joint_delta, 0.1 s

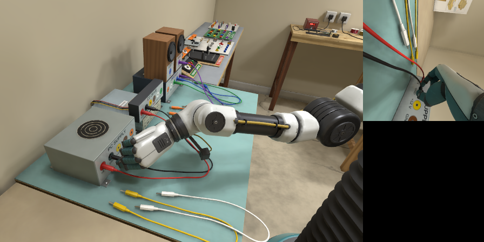R joints 41 -3 61 24 -35 -95, 753 -174 55, 79 -33 -51, 42 90 7, 4, tips 19 32 123, 16 59 125, 6 45 63, -10 43 56, -22 42 51. Torso joints 338. Base. Camera 677 229 464, -13 -80 -59, -99 11 6

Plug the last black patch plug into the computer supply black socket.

R476492524488523492499t499501500i500499500m500500505r500499505l501499504 B500500500
